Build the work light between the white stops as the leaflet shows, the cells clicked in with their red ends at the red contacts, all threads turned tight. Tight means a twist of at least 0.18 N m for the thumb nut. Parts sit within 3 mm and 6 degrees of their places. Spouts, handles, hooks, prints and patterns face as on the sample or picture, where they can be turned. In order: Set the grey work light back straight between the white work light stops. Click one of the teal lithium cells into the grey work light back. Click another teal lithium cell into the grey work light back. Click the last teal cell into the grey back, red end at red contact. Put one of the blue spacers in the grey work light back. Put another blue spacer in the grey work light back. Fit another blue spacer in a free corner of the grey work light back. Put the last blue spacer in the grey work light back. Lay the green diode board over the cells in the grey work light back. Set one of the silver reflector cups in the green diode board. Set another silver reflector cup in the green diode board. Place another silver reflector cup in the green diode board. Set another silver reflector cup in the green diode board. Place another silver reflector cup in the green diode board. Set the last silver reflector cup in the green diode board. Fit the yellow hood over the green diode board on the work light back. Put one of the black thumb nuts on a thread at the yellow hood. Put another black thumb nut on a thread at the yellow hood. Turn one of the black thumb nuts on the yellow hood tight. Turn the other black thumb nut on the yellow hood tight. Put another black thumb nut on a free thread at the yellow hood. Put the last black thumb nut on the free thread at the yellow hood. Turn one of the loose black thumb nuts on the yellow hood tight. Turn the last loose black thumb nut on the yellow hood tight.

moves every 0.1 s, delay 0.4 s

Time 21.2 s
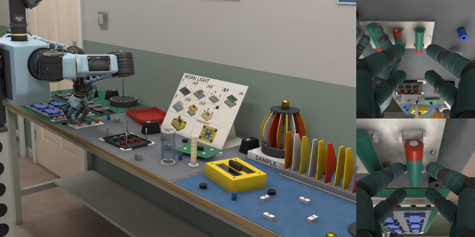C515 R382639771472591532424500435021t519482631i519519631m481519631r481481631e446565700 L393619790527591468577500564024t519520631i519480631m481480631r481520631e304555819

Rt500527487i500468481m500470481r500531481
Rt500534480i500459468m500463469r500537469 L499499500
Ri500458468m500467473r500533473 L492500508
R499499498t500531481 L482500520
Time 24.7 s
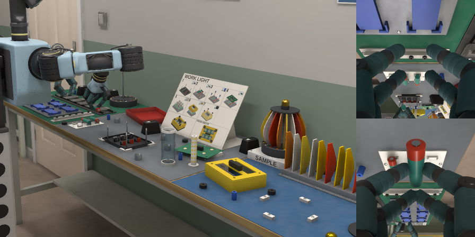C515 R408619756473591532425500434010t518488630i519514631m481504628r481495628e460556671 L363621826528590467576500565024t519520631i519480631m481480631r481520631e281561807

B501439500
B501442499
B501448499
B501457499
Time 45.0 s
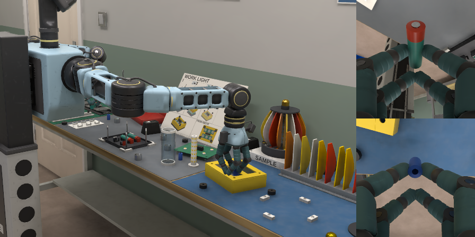C515 R543621574500600500568500427009t519487630i519512630m481505630r481494630e468565556 L409615749490591460597500475011t518513630i519486631m481494628r481505628e338559771

L532499452500567500500e581489469
L533500452500567500500e576483460
L534502452500567499500e569478452
L534507454499566499500e561481448
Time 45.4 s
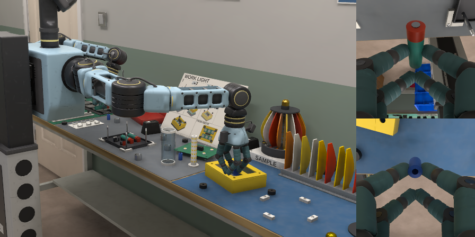C515 R543621574500600500568500427009t519487630i519512630m481505630r481494630e468565556 L418613734464591479551500414011t518513630i519486631m481494628r481505628e367556771

L530525460499558499500e550494452
L525543468500547499500
L515550479500531499500
L507545490
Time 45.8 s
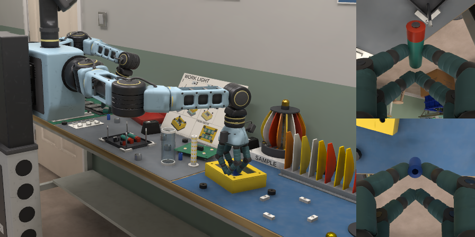C515 R543621574500600500568500427009t519487630i519512630m481505630r481494630e468565556 L430613719459591510477500403011t518513630i519486631m481494628r481505628e393551760

L502530496
hold
L499505500
hold
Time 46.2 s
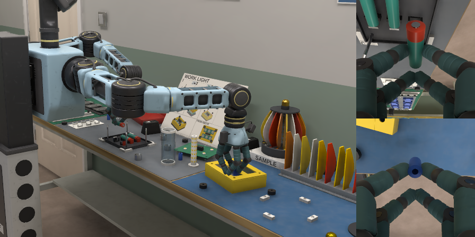C515 R543621574500600500568500427009t519487630i519512630m481505630r481494630e468565556 L440624708470590531428500431011t518513630i519486631m481494628r481505628e408552746

hold
hold
L498503500502500496500t500478488i501534479m500525483r500475483
L497505500505500493500t500472483i500541469m500533474r500467474
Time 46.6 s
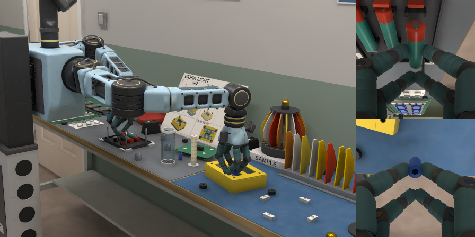C515 R543621574500600500568500427009t519487630i519512630m481505630r481494630e468565556 L440632707473591532424500435011t518513630i519486631m481494628r481505628e410555745

L497506500506500492500t500471483i500542468r500467473
L497505500505500493500m500533474
L498506500t500472484
L498509500502500498500
L498511500
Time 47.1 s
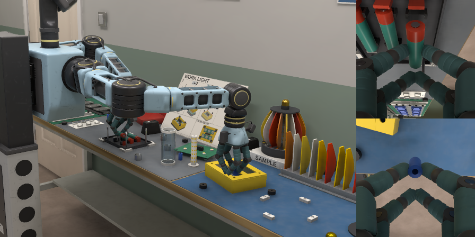C515 R543621574500600500568500427009t519487630i519512630m481505630r481494630e468565556 L440633707476591534424504435010t518512630i519486631m481495628r481504628e410555745

L498512500
L499511500
Rt500513495i500476488 L498511500
L498513501
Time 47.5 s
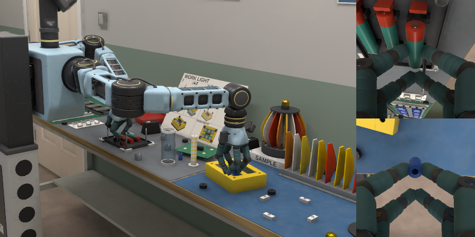C515 R543621574500600500568500427009t519487630i519512630m481505630r481494630e468565556 L440635707481590539424512435010t518512630i519486631m481495628r481504628e410555744

L499515501
L499512501
hold
L499505501
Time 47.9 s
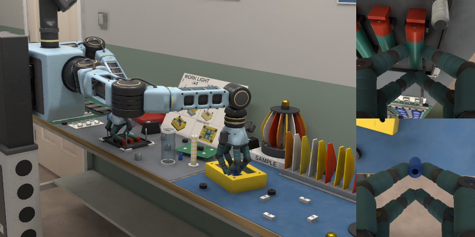C515 R543621574500600500568500427009t519487630i519512630m481505630r481494630e468565556 L440638707481590539425512436010t518512629i519486631m481495628r481504628e411557743

L499501501
L499499501
L499499501
L499499501
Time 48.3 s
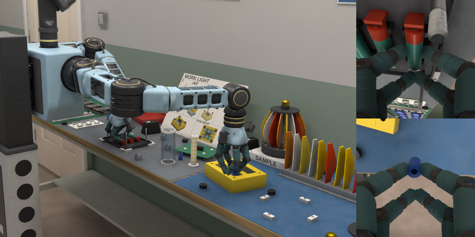C515 R542621574500600500568500427009t519486630i519511630m481505630r481494630e468565556 L440640707482590539425513435010t517512629i519485631m481495628r481504628e411558743

hold
hold
R492491506500509499500 Lt500485493i500525488m500519489r500481489
R484482512500520499500 Lt499500500i500499500m500501500r500501500
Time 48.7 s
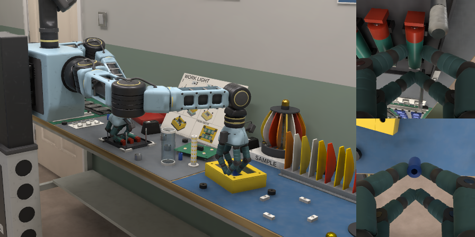C515 R543621574500600500568500427009t519486630i519511630m481505630r481494630e468565556 L440639707481590539425512435010t518512629i519486631m481495628r481504628e411557743

R474471521500534500500e486505493 Lt500502500i500498500m500498500r500502500
R466462528501545500500e486507493 Lt500503500i500497500m500497500r500503500
R462455533501553500500
R460453535501556501500
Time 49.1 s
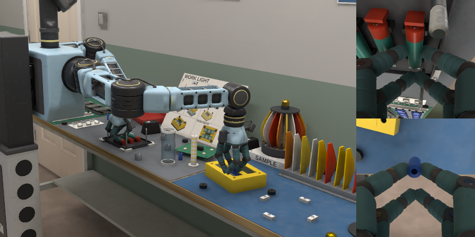C515 R542620575500600500564500424009t519486630i519511630m481505630r481494630e468565556 L440639707481590539424512436011t518512629i519485631m481494628r481505628e411557743

R461452536500557501500e494490496
R463455534500554501500e497481497 L499498500499500500500m500496501r500505501
R470462529500546501500e498479499 L500491501496500505500t501501501m500493502r500507502e500500500
R477471522501535501500e500483500 L500482504492500509500t501502501m500493502r500508502e499499501
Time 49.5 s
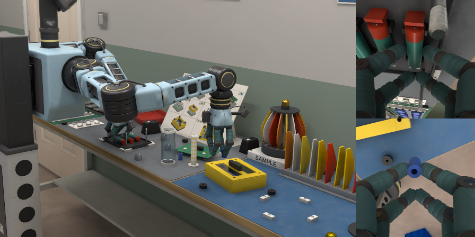C515 R531608584501600500520500402009t519486630i519511630m481505630r481494630e462567553 L440639707481590539424512436017t518515629i519482631m481491628r481508628e411557743

R486482514501522501500e501489501 L496471515492499508500t501502501m500494502r500506502e485490519
R492491507 L492461528493497503500t500502501m500496501r500504501e473481530
L486456546494495498500m500497501r500503501
L481456559494493495500
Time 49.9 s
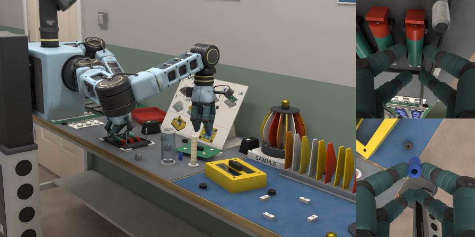C515 R520594594502600500463500407009t519486630i519511630m481505630r481494630e460563552 L440638707478590537424508435018t518516630i519482631m481487629r481513630e411557743

L477461570493491494500
L475469576493491493500
L475480581493490493500
L474490583493490492500
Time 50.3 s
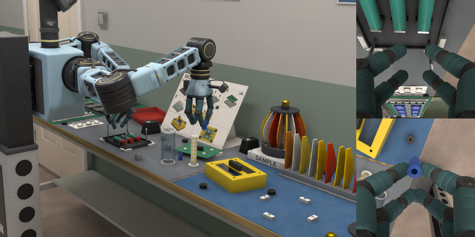C515 R518591596501600500451501413009t519486630i519511630m481505630r481494630e460560552 L438626717475592528426500432020t518518631i519482631m481482631r481517631e403552752

L473497584493490492500e425508520
L472500584494490492500
L472503585494490492500
L473505584495489491500
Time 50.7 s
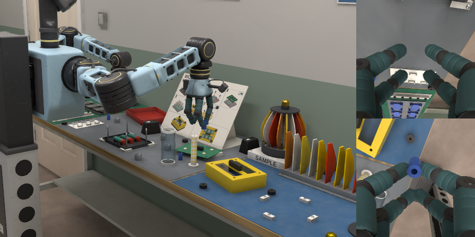C515 R518591596500600500451501413009t519486630i519511630m481505630r481494630e460561552 L430616741480596518434500425020t518518631i519482631m481482631r481518631e378547767

L473509584495489491500
L474511581496490491500
L477511569497492493500
L481509554498494494500
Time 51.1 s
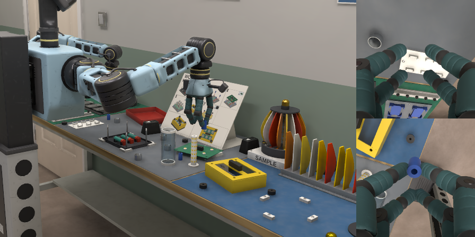C515 R518591596500600500451501413009t519486630i519511630m481505630r481494630e460560552 L421616768488599507443499418020t518518631i519482631m481482631r481518631e355551772

L488506533499496496500
L493503517
hold
hold
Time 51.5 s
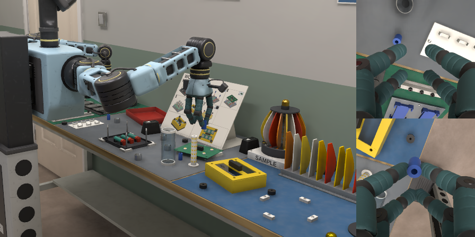C515 R518591597501600500451501413009t519486630i519511630m481505630r481494630e460560552 L414619792497600501452499412020t518518631i519482631m481482631r481518631e342556771

hold
hold
B500502500
B501506500
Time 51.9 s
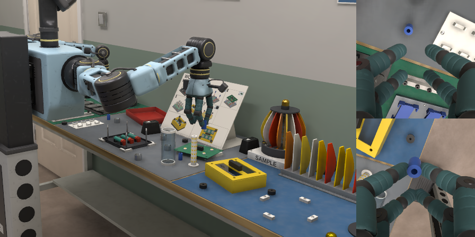C515 R518591596501600500451501413009t519486630i519511630m481505630r481494630e460560552 L411620798500600500454500411020t518518631i519482631m481482631r481518631e340557771

B503513500
B505520500
B506527500
B507534500
B508540499
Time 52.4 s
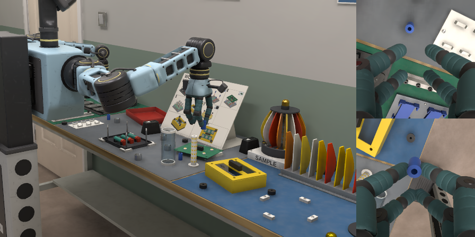C515 R517591597500600501451501413009t519486630i519511630m481505630r481494630e460560553 L411620799500600501454500411020t518518631i519482631m481482631r481518631e340557772

B510545499
B511550500
B512555500
B513559500
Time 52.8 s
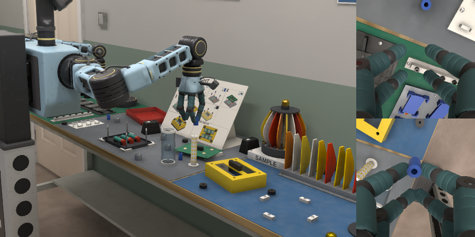C515 R511591609500600500451501413009t519486630i519511630m481505630r481494630e454560563 L404620811500600500454500411020t518518631i519482631m481482631r481518631e334557782

B513562500
B514565500
B515568499
B515569499
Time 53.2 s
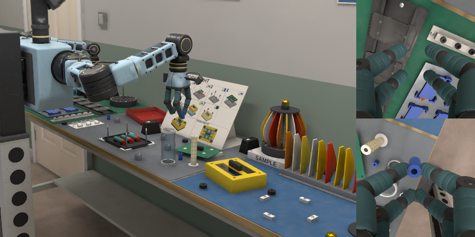C515 R500591630500600500451501413009t519486630i519511630m481505630r481494630e444560582 L394620832500600501454500411020t518518631i519482631m481482631r481518631e324557802

B515570500
B515570500
B515569499
B514568499
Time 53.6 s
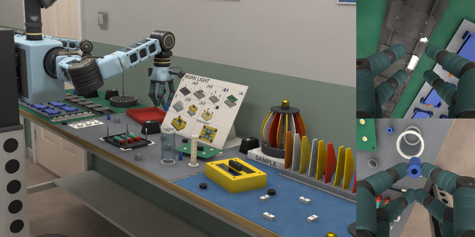C515 R485591656501600500451501413009t519486630i519511630m481505630r481494630e430560608 L380620858500600501454500411020t518518631i519482631m481482631r481518631e310557827

B514566500
B514564500
B513560500
B512556500
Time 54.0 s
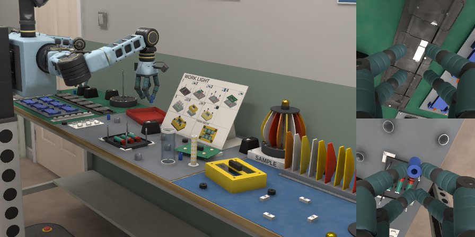C515 R470591683501600500450500413009t519486630i519511630m481505630r481494630e415560635 L365620886500600500454500411020t518518631i519482631m481482631r481518631e296557855

B511552500
B510547499
B509541499
B508535500
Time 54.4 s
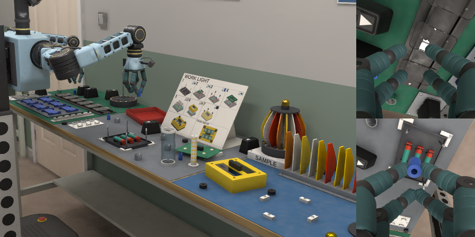C515 R457590709501600500450500413009t519486630i519511630m481505630r481494630e401560661 L352621911500600500454500411020t518518631i519482631m481482631r481518631e282557881

B506530500
B505523500
B504516500
B502509500
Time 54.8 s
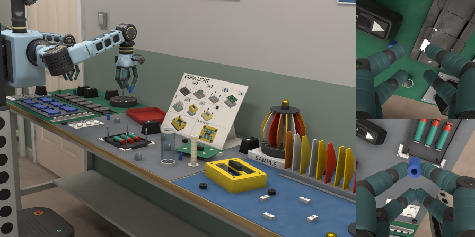C515 R447590726501600500450500413009t519486630i519511630m481505630r481494630e391560680 L342621929500600500454500411020t518518631i519482631m481482631r481518631e272557900

hold
hold
hold
hold
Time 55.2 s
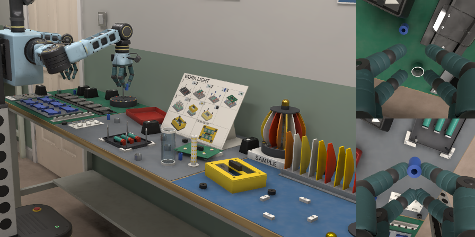C515 R443590735501600500450500413009t519486630i519511630m481505630r481494630e386560689 L338621937500600500454500411020t518518631i519482631m481482631r481518631e267557909

hold
R499515500 L502511506500505500500
R499534499 L506522511500510500500
R500557498500499500500 L509529514500514500500
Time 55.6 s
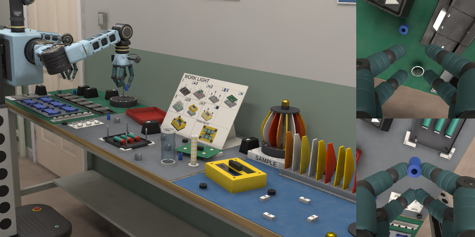C515 R443591734501600500450501413009t519486630i519511630m481505630r481494630e385560690 L338620936500600501454500411020t518518631i519482631m481482631r481518631e267557910

R500570497e490501496 L510529514500514499500
R499568497500499500500 L507521510500510499500
R498556497500499500500
R498535497
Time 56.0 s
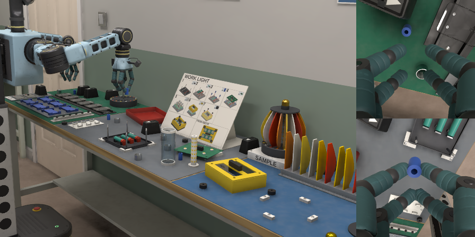C515 R443597734500600500450500413009t519486630i519511630m481505630r481494630e384560689 L339624939500600500448500415020t518518631i519482631m481482631r481518631e268557910

hold
R499506499
hold
hold
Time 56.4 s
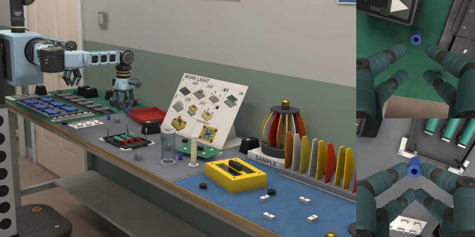C515 R444618734500600500451500413009t519486630i519511630m481505630r481494630e382560688 L342631942500600500439500421020t518518631i519482631m481482631r481518631e273560911

hold
R500501500 L499501499t500501500i500499500m500499500r500501500
R500503499 L499504499
R500506499 L499510499500500501500i500499500
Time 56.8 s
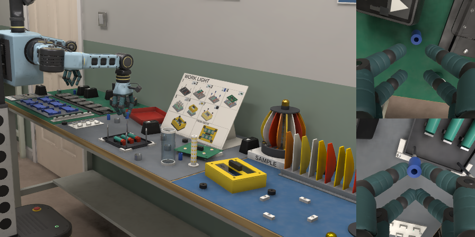C515 R443621733500600500452500413009t519486630i519511630m481505630r481494630e382560688 L342631942500600500439500421020t518518631i519482631m481482631r481518631e273560911

R500508499 L499516499m500499500r500501500
R500510500 L499520499
R499512500 L499521499
R499519500 L499518500
R499526499 L499514500
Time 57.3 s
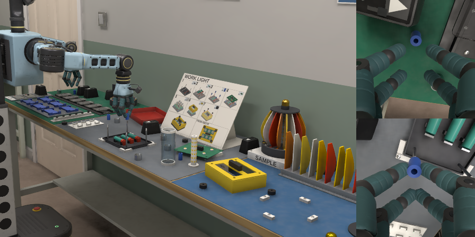C515 R444622733500600500452500413009t519486630i519511630m481505630r481494630e382560688 L342633942500600500439500421022t518519631i519481631m481481631r481519631e273560911

R499529499
R499529500
R499525500e505505501
R499519500e503504501
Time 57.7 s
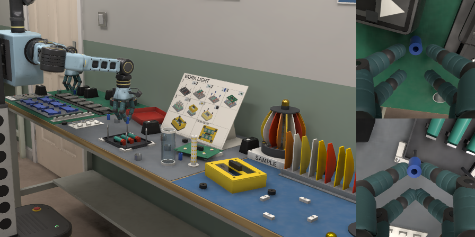C515 R444627733500600500452500413009t519486630i519511630m481505630r481494630e383560689 L342640942499600500439499421022t518519631i519481631m481480631r481520631e275562911

R499513499
R499509500
hold
hold
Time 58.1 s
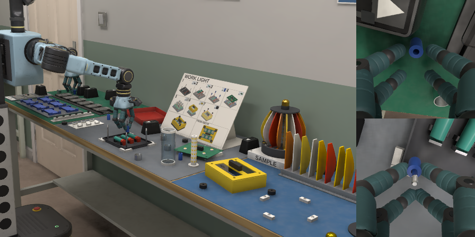C515 R444637733500600500452500412009t519486630i519511630m481505630r481494630e385560690 L342641942499600500439500421022t518519631i519481631m481480631r481520631e275563911

hold
hold
Rt500507498i500488495m500489495r500511495 Lt500495500i500505500m500505500r500494500
Rt500501500i500501500m500499500r500499500
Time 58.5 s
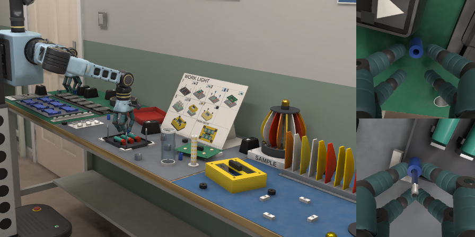C515 R444640733500600500452500413009t519486630i519511630m481505630r481494630e385561690 L342641942499600500439500421022t518519631i519481631m481480631r481520631e275563911

Rt500498500i500502500m500502500r500498500 Lt500495500i500505500m500505500r500494500
Rt500496500i500504500m500504500r500496500 Lt500495500i500505500m500505500r500494500
Rt500491500i500507500m500513500r500488500 Lt500495500i500505500m500505500
Rt500492500i500508500m500513500r500488500 Lt500497498i500506498m500505498r500495498
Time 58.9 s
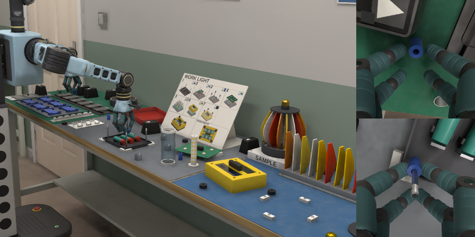C515 R444640733500600500452500413010t519486631i519512630m481505631r481494630e385561690 L342641942499600500439500421018t518517631i519483631m481482631r481517631e275563911

Rt500498500i500505500 Lt500491496i500515493m500512494r500488494
R499498499m500506500r500495500 Lt500486493i500523488m500519490r500481489
R499492499 Lt500485493i500524487m500518490r500482490
R499484501 L499499499t500484493i500524488r500483491
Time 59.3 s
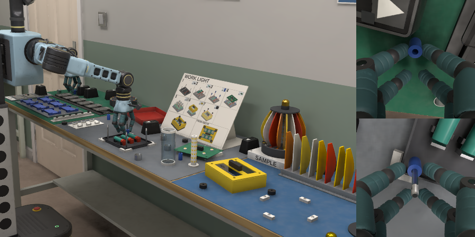C515 R444640733500600500452500413022t519479631i519518631m481513631r481486631e385561690 L342641942499600500439500421011t518513632i519485632m481488631r481511631e275563911

R497472507501502500500 L499493499r500484491
R493462515500503500500 L499486500
R488453528500506500500 L499476500
R483449540500508500500 L498467498
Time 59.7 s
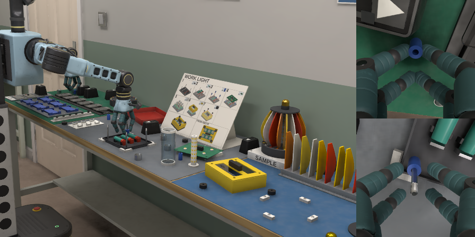C515 R444638733500600500452500413026t519479631i519521631m481521631r481479631e385560690 L342641942499600500439500421009t518512631i519487631m481494628r481505628e275563911

R479452552500511500500e519505508 L496456495
R476458560500512500500 L493451492
R473470566500513501500 L489461487500500500500
R471482570500514501500 L487476483
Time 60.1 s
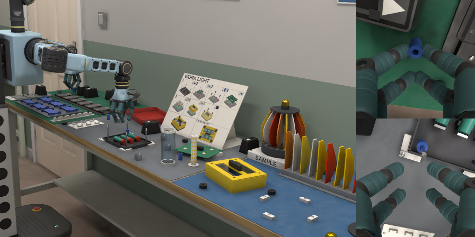C515 R442626739500600500448500415026t519479631i519521631m481521631r481479631e384560689 L341636942499600500439500421009t518512631i519487631m481494628r481505628e275562911

R470493573500515501500 L489490486
R470501574501515500500
R471512572501515500500
R472523569501514500500
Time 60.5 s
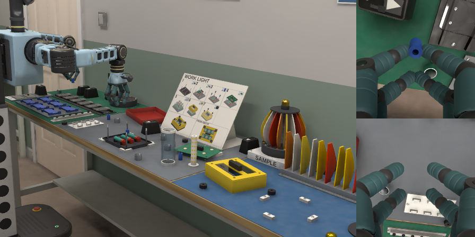C515 R434613758501600500437500423026t519479631i519521631m481521631r481479631e391561693 L339622939500600500439500421009t518512631i519487631m481494628r481505628e270558910

R473535563501513501500
R476542556501512501500
R480540545501510500500e525513543
R485532533501507500500e517511533
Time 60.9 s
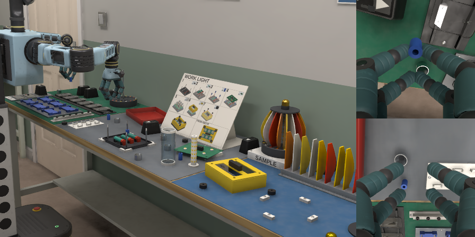C515 R424614782501600499425500434026t519479631i519521631m481521631r481479631e407562705 L337621936500600500439500421009t518512631i519487631m481494628r481505628e266558910

R490520520e510505521
hold
R498504503
hold
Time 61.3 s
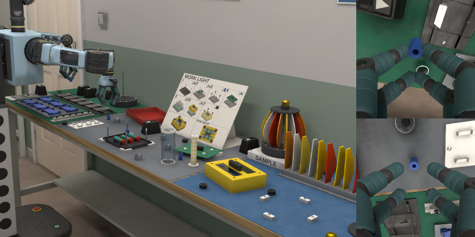C515 R417627799500600499417500445026t519479631i519521631m481521631r481479631e418566722 L337621936500600500439500421009t518512631i519487631m481494628r481505628e266558910

L500499499
hold
hold
hold
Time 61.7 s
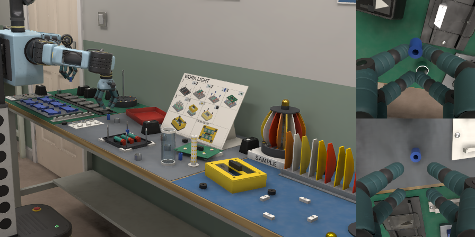C515 R415630803500600500416500446026t519479631i519521631m481521631r481479631e421567727 L337621936500600500439500421009t518512631i519487631m481494628r481505628e266558910

R500500499 L500499498
R500500498
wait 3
R499501499m500499500
R499504499t500504499i500493498m500493498r500507498
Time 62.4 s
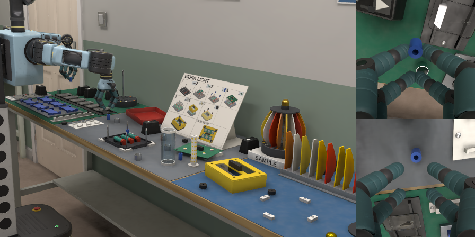C515 R415631803500600500416500446026t519479631i519521631m481521631r481479631e421567727 L338621936500600500439500421009t518512631i519487631m481494628r481505628e266558910

R499511499t499500500i500499500m500499500r500501500
R499517499t500506499i500491498m500491498r500509498
R499521499501501500500t500499501i500502501m500502501r500498501
R499522499i500502501
R499518499m500504501
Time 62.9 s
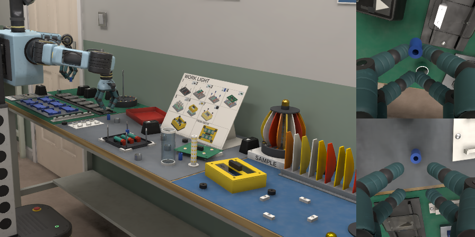C515 R415631803500600500416500446024t519480631i519520630m481520631r481480631e421567727 L338621936500600500439500421009t518512631i519487631m481494628r481505628e266558910

R499513499500500500500t500499500
R499508499
hold
hold
